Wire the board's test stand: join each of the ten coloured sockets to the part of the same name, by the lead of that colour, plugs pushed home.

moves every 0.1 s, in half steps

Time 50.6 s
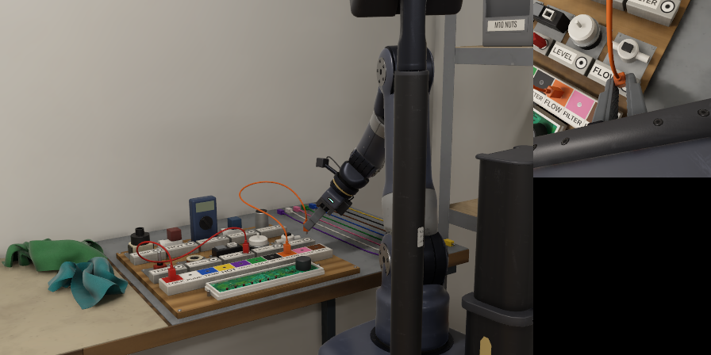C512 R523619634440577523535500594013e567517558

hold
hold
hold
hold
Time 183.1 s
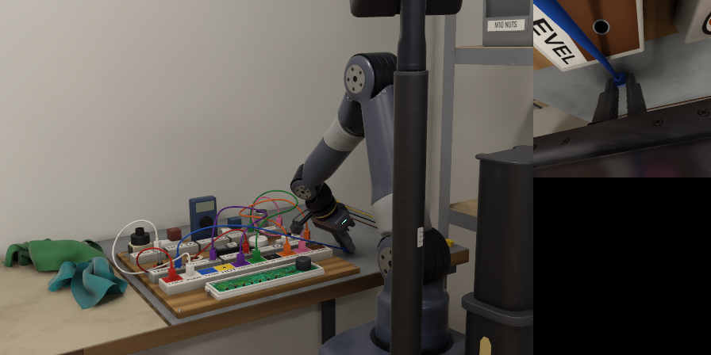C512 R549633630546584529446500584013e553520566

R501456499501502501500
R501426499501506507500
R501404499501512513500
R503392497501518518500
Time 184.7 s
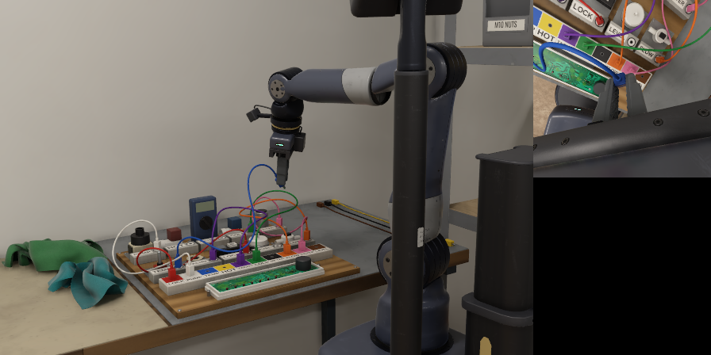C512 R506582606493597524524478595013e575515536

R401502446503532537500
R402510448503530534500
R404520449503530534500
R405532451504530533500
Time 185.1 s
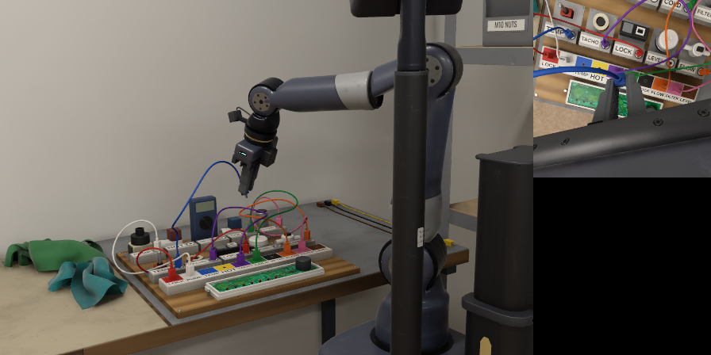C512 R483584593473591531553487584013e575515538

R411544453503528531500
R418564458503524528500
R432580466503522525500
R450594476501518521500
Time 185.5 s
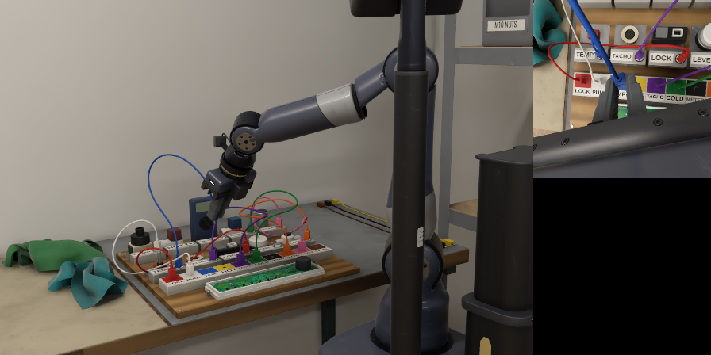C512 R466599584463584539569497572013e566515542

R466604483501512516500
R483596492500506508500
R496578496500502503500
R503552500
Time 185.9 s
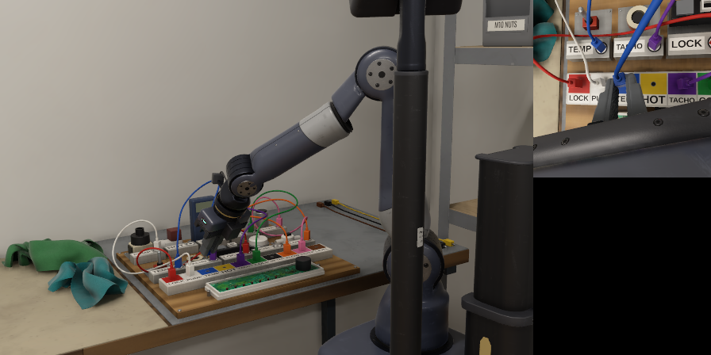C512 R463617583460582541572500569013e554516545

R503530500
R501514501
hold
hold
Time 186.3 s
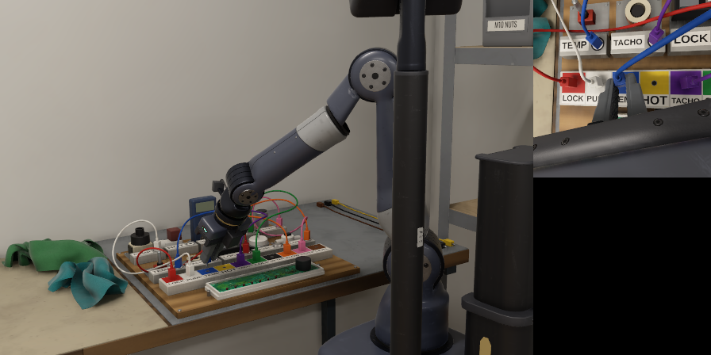C512 R463620583460582541572500570013e551517545

hold
hold
hold
hold
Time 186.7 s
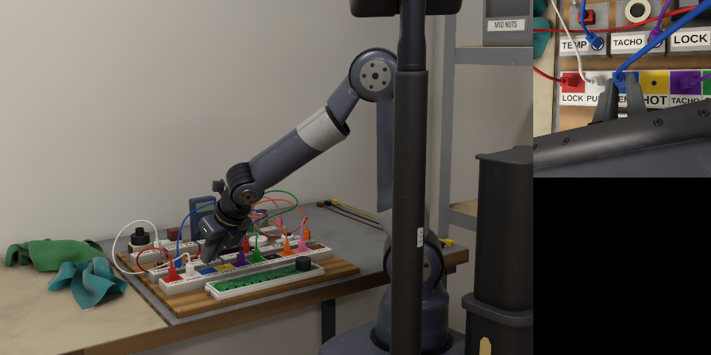C512 R463620583460582541572500570013e551517545

hold
hold
R501506501501500501500
R500514500503500503500
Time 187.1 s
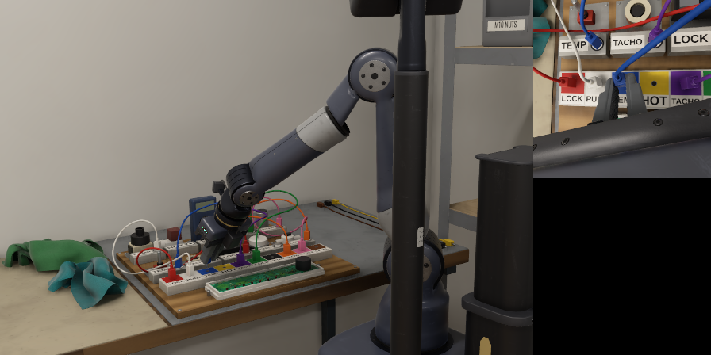C512 R463621583460582541572500570013e550517545

R501518499
R503514500
R501514501
R501514501
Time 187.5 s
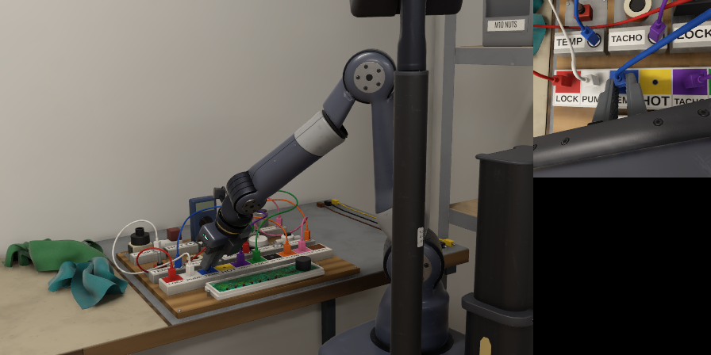C512 R463624583459581542572500570013e548518546

R500510500
hold
hold
R501512501
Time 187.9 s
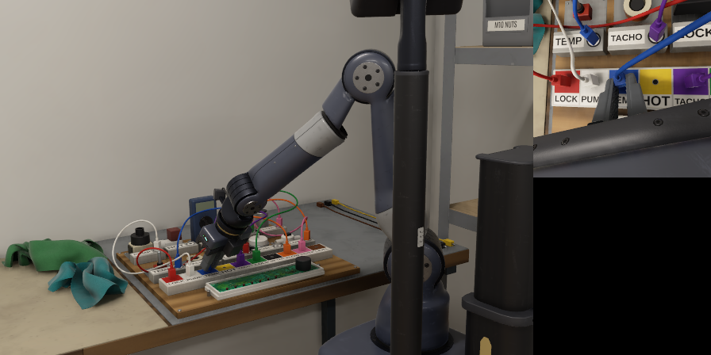C512 R463625583459581543572500569013e547518546

R501518501
R501520501
R500520500
hold
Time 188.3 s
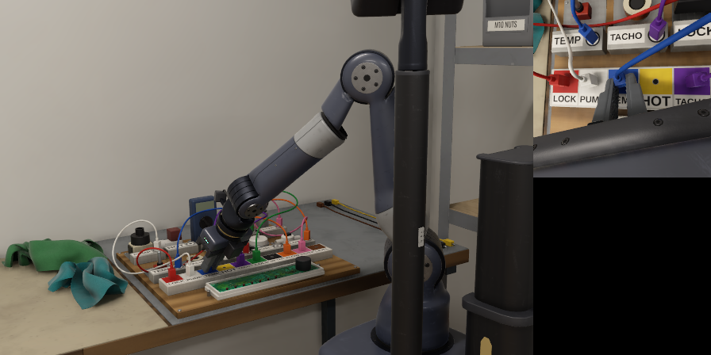C512 R463625583458580543572500570013e547518546

hold
R501512501
R501502501497500497510
hold
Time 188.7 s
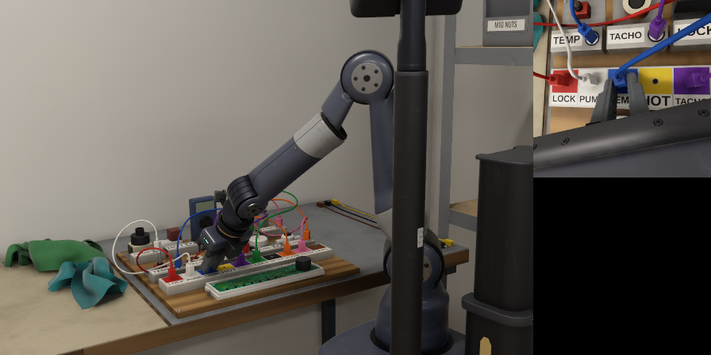C512 R463626583459581542572500569021e547518546

R500500500
hold
hold
hold
R510482493
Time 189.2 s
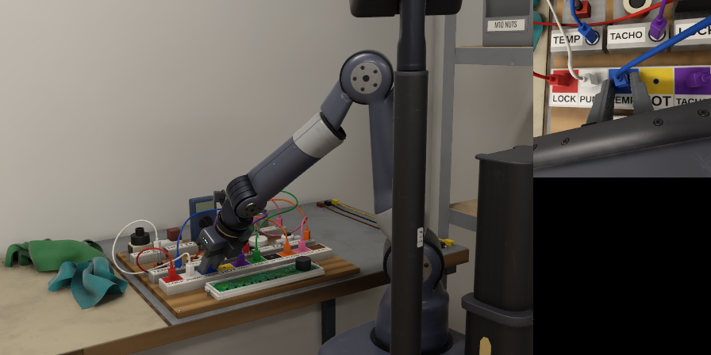C512 R463626582459581542572500569023e547518546

R518460484
R520428483494506506500
R517402486492514511500
R511386492489520517500
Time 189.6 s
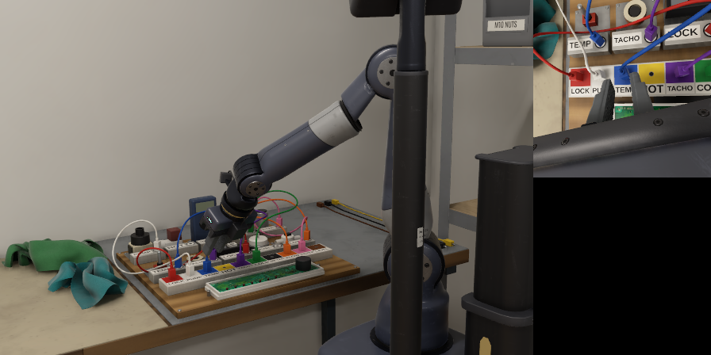C512 R466611579458581542575505566023e561515543

R507390501486524520511
R513398524482528521500
R523408548480530525500
R534432574482530527500
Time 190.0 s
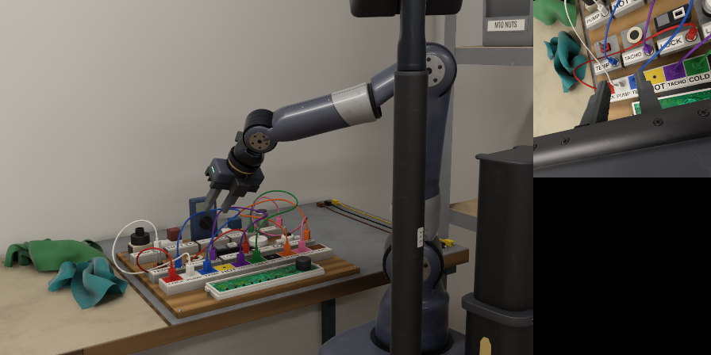C512 R469589584453578541584526547034e575515540

R541460592482532527500
R544480603480536528500
R545494605479536530500
R545506602479536530500
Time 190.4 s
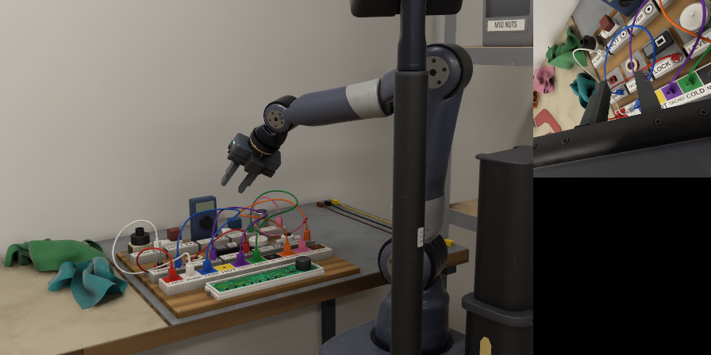C512 R478583605447574541585549520034e578516536

R545512602477538531500
R544514600477538531500
R543514599479538530500
R543512596479538530500
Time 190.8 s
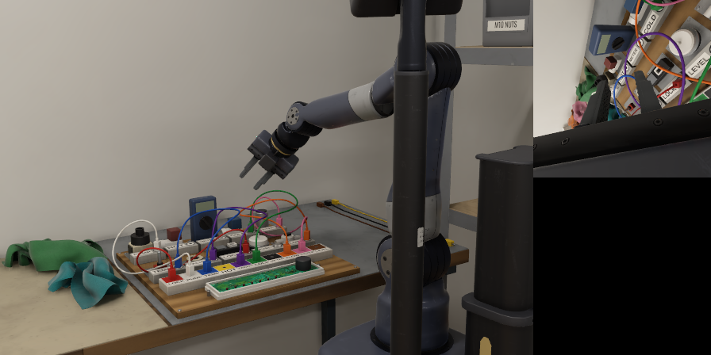C512 R487586624443570544574566491034e571515538

R543514596477538531500
R541514595477536531500
R541512595479536530500
R543512596477538531500
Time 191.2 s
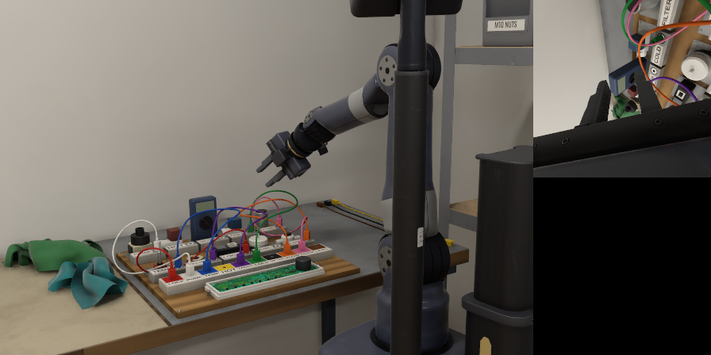C512 R497589648441564549547577457034e565515549

R541510592477538531500
R541510592477538531500
R543512596477538531500
R543512596477538531500
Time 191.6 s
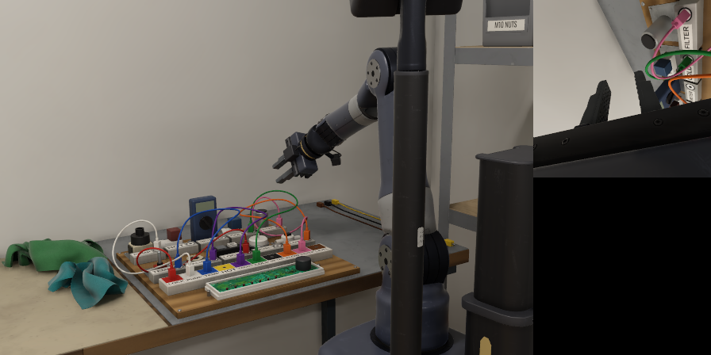C512 R506592668441559556514575435034e562518563

R543512593479538530500
R544512598477538531500
R544512598477538531500
R545512599477538531500
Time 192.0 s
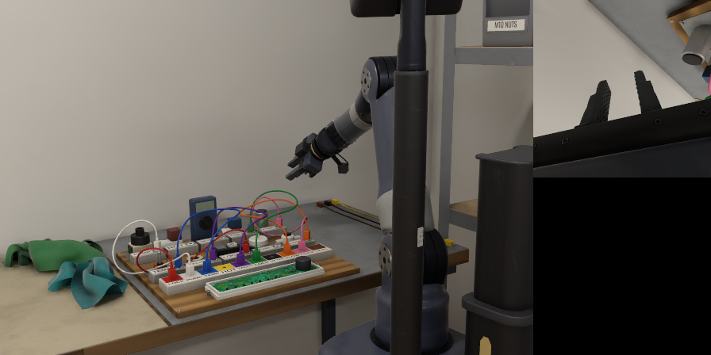C512 R515595689445556562478561424034e562523578

R548512602479538530500
R548512602479536530500
R547516603479536530500
R547522603479536527500
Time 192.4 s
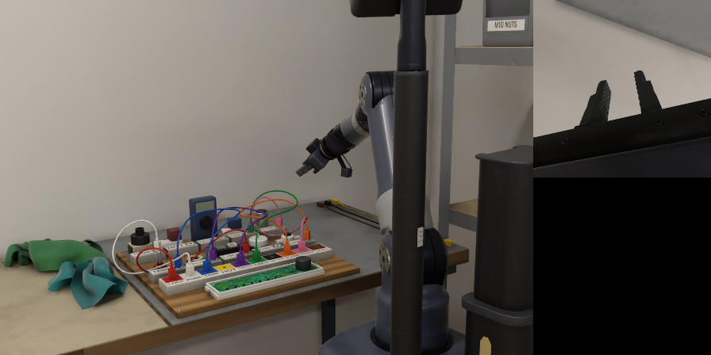C512 R526598711450555567445540426034e563532594

R548526602479534527500
R545534596483532525500
R544544595483530525500
R540558585483528523500
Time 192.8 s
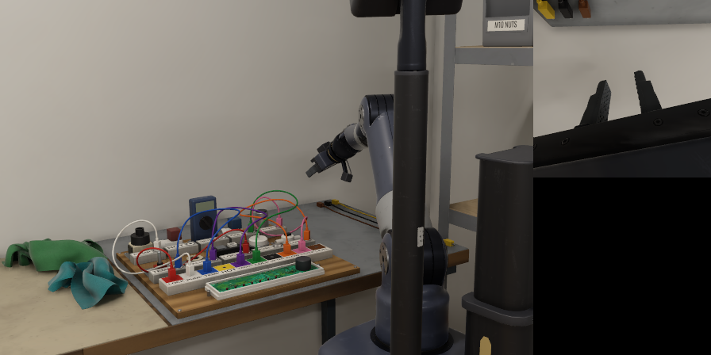C512 R534605731455556570425520437034e565547611

R535570575484526521500
R526576554489522517500
R517576534493516513500
R506552514497508506500
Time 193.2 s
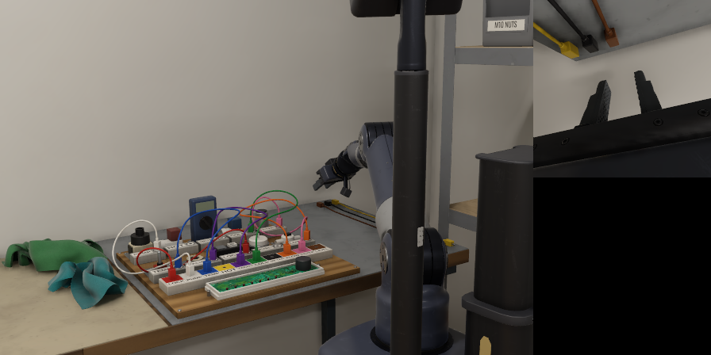C512 R541623746460557571413501451034e567563622

R501534504
R500512500
hold
hold
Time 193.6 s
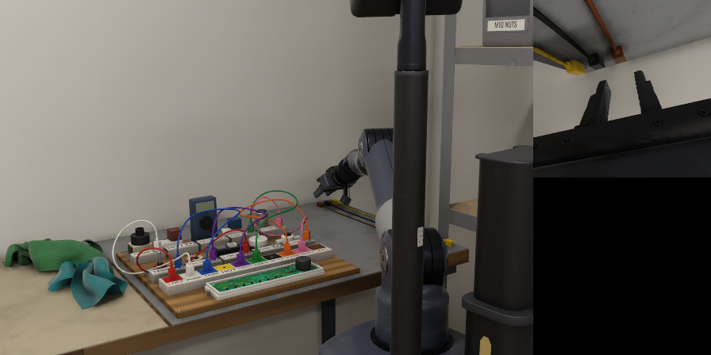C512 R542627747460557572412500452034e567566623

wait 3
R499496496
hold
R499496496
hold
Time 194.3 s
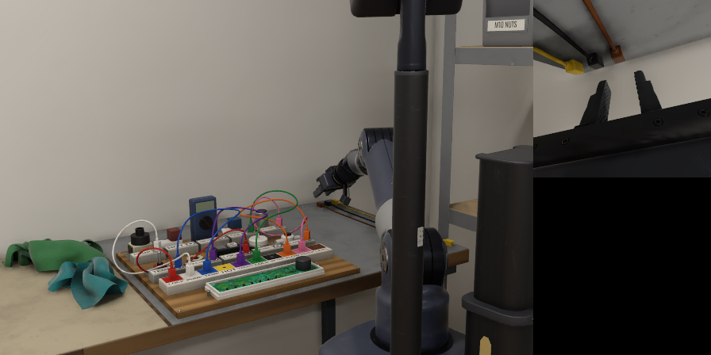C512 R541627746460558572413500452034e567566623

hold
R496512496500500500489
R493526493
R494530494
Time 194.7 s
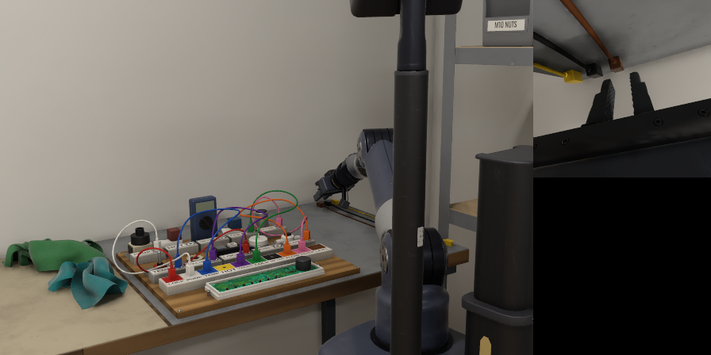C512 R540631745460558571413500452023e566566624

R500522497
R501518499
R501512499
R501506499
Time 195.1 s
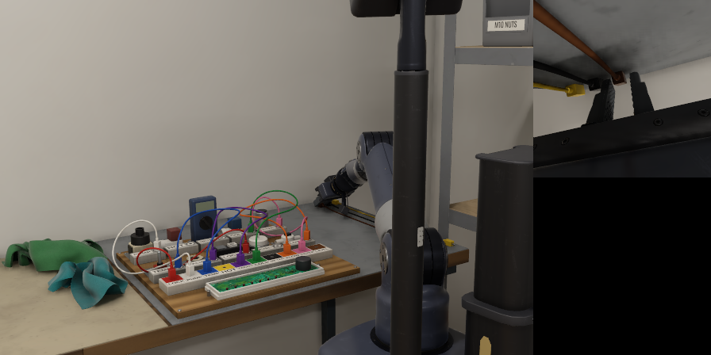C512 R540635746460558571413500452023e566568624

R500502497
hold
hold
R501496499500500500477
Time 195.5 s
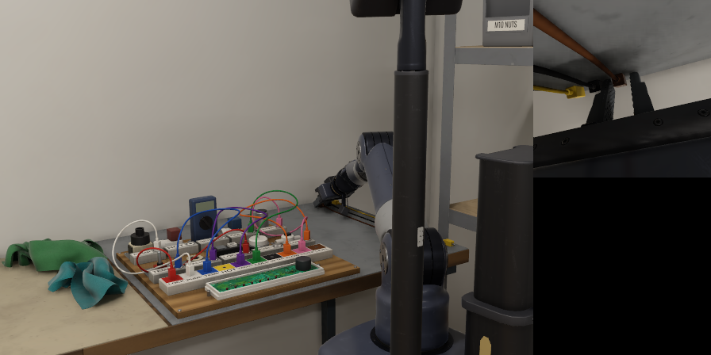C512 R540635745460558571413500452023e566569625

hold
hold
hold
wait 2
R500478497
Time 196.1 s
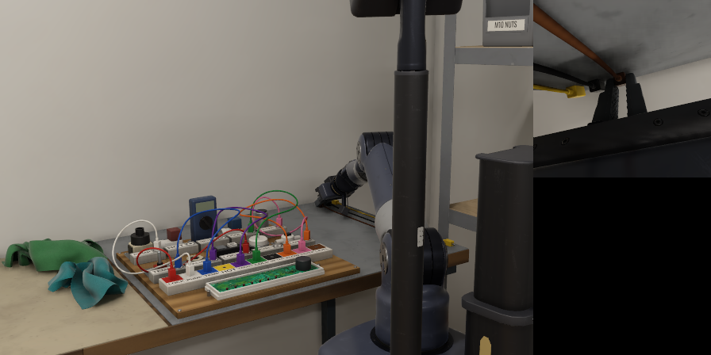C512 R540635746460558571413500452013e566569625

R500456492501500499500
R493434467504492490500
R486430438504480482500
R479430414507472473500
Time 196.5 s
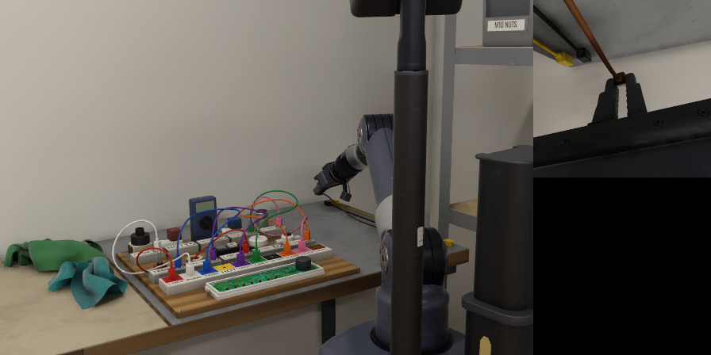C512 R539623739460559570416507446013e566557618

R476444402507468467500
R476450400508464463500
R477456404508462463500
R477456407508462460500
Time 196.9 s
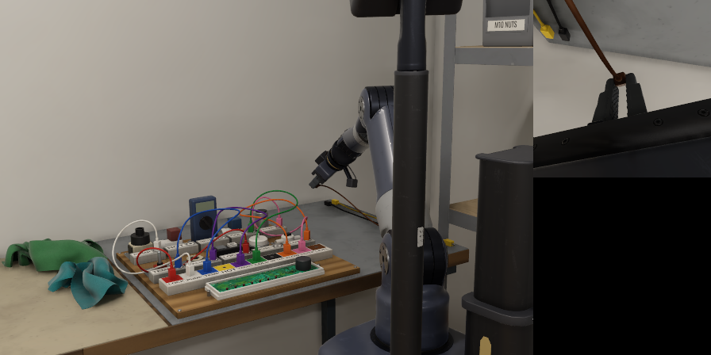C512 R533611717458566563441533426013e564539603

R479458411508462460500
R479460414507462462500
R483462418508464463500
R482462419508462463500
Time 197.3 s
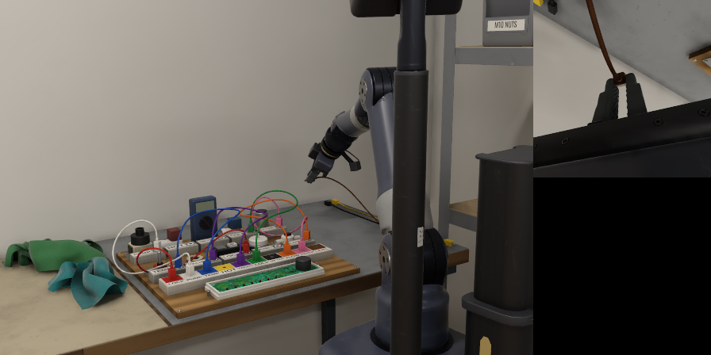C512 R529603701461572557471549418013e563528588

R482464422508464463500
R482464422508464463500
R484464422508462463500
R484464425510462462500
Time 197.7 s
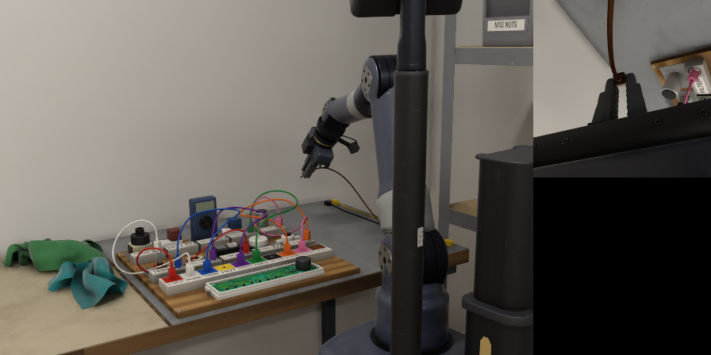C512 R525594682468579552514558420013e562521574

R484464425510464462500
R484466422507464462500
R484468422507464462500
R483468421508464463500
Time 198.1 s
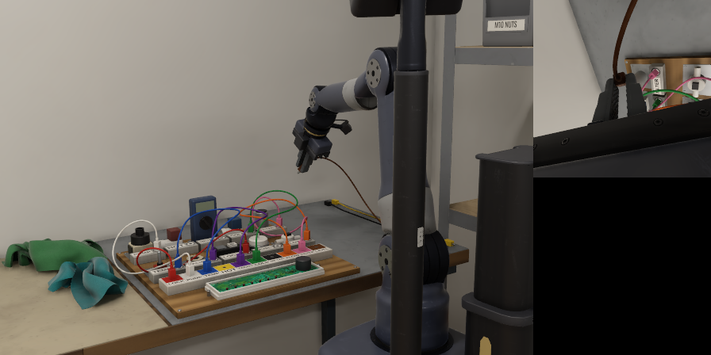C512 R521587665477584550551554433013e563517560

R483470421508464463500
R483472418508464463500
R483476415508462463500
R483480410508462463500
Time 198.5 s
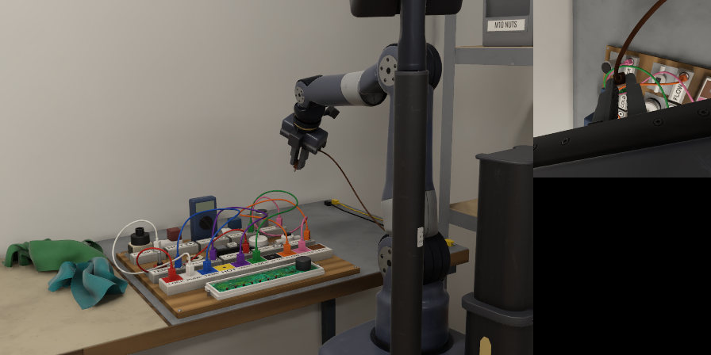C512 R517581648487585551580540455013e566515546

R482486405508464463500
R479498402508464463500
R479512402508464463500
R480538407507464465500
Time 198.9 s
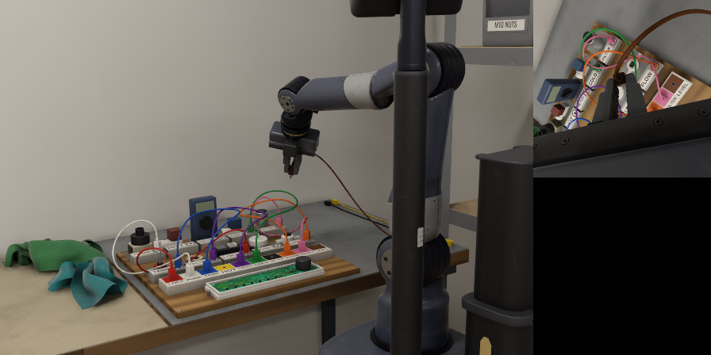C512 R512582626496583555597517482013e574515536

R484564419507468467500
R489588446504476476500
R491604469503484483500
R494606486501492490500
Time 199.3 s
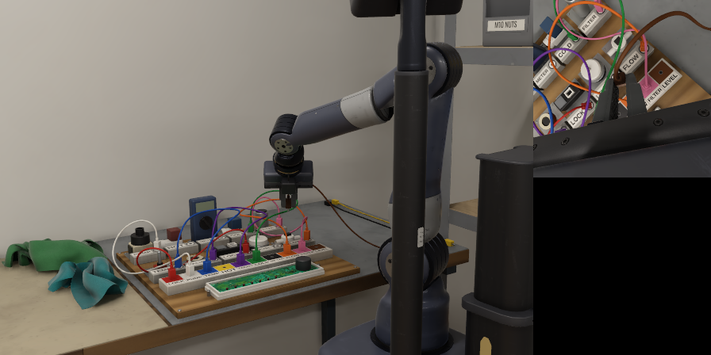C512 R510601616501582558600500498013e574515538

R497592497
R496572504
R493550510499500501500
R486536517
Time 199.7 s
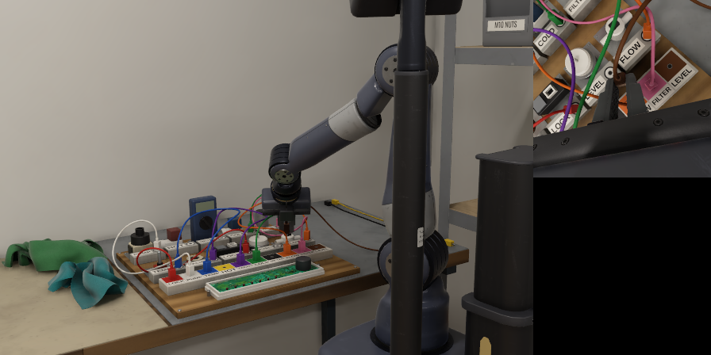C512 R508616617501582557600500498013e565515544

R480528523
R479520524
R477510523
R484504516
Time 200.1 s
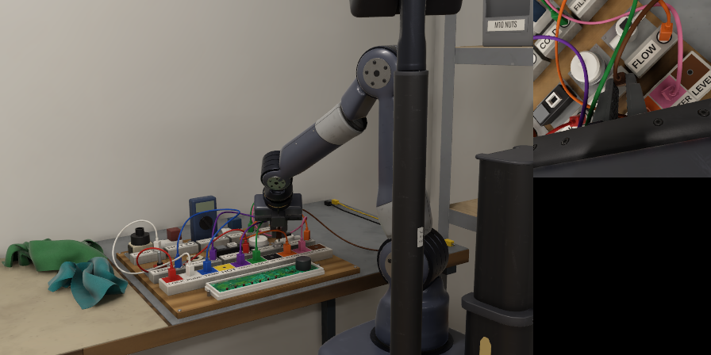C512 R503620621501582557600500498013e557516550

R492502511
hold
hold
hold
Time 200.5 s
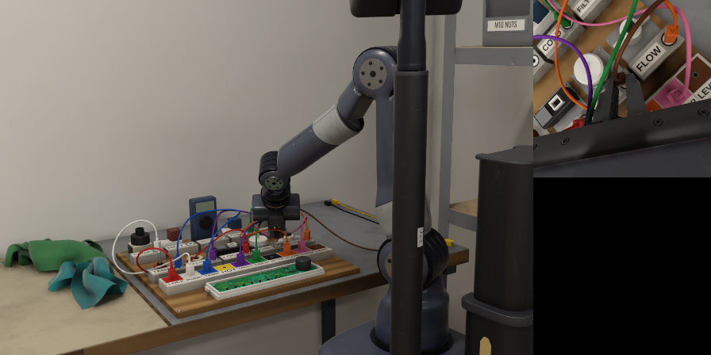C512 R503620622501582557600500498013e556517551

R500498500
hold
hold
R503508500
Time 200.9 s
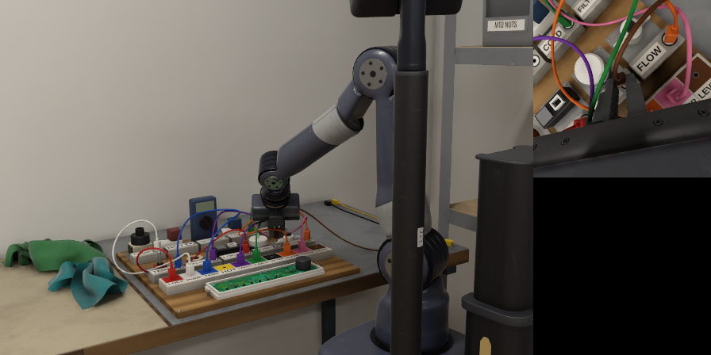C512 R503620622501582557600500498013e556517551

R503516500
R503516500
R501514501
R501514501
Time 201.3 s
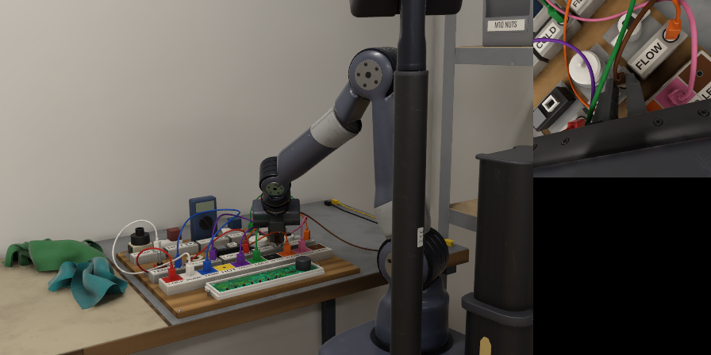C512 R503623623501582557600500498013e554517552

R501514499
R501514499
hold
hold
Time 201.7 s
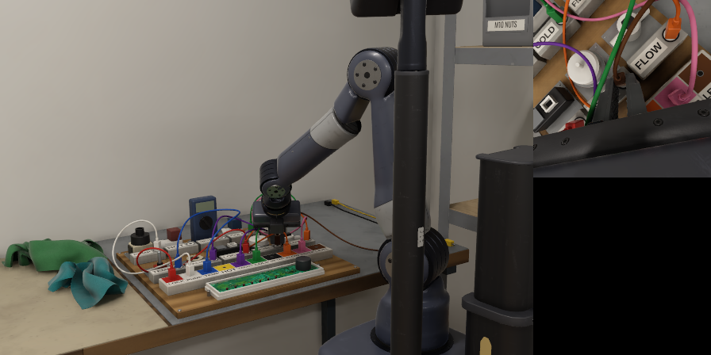C512 R503624622501581558600500498013e553517553

R500514500
R499520499
R499524499
R500526500
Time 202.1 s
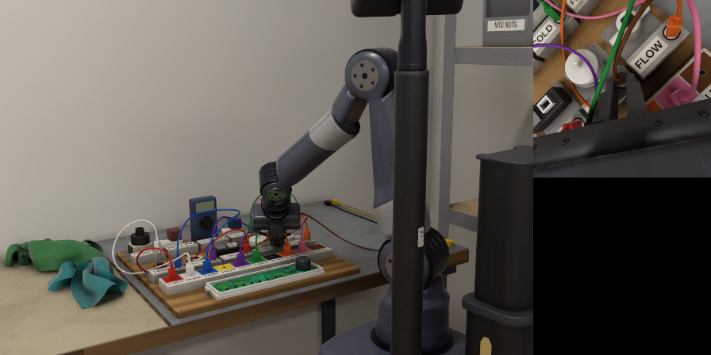C512 R503625622501581559600500498013e552517553

hold
hold
R499510499
R499502499497498500510
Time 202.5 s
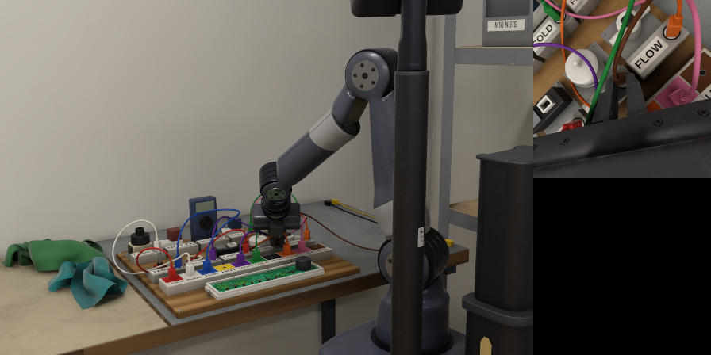C512 R503625622501581559600500498013e552517553

R499500499
R500498500497500500500
hold
hold
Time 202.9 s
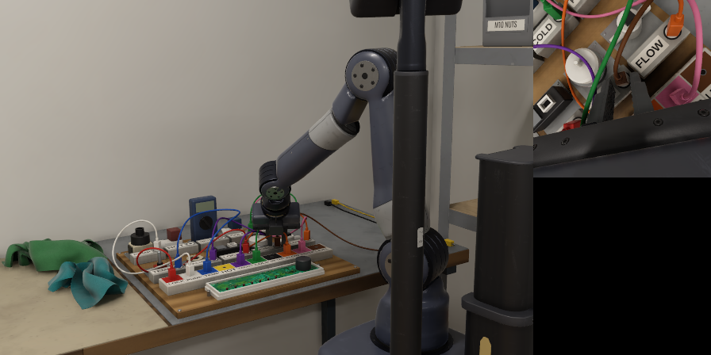C512 R503625622501582558600500498023e552517553

hold
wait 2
R503502503
hold
hold
